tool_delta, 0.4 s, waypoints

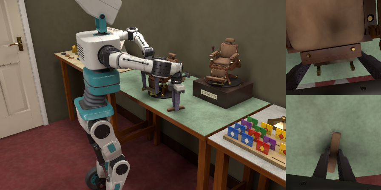R 173 740 1487, -1 100 0, 34 0 -94, 21. L 28 695 1700, 5 100 3, 58 0 -81, 128. Base. Camera 753, -1 40 92, 100 4 0

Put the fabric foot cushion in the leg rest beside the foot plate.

R499499488500500501479 L505500424 B500500500
